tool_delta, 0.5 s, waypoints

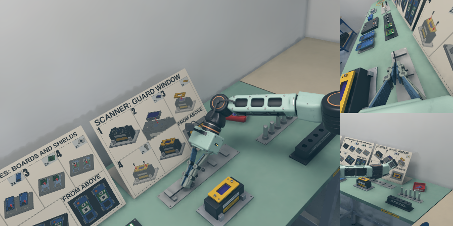R -69 758 670, -54 62 -56, -64 13 76, 3. Camera 793, -9 57 81, 99 16 0

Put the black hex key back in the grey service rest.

R493502504500500500497
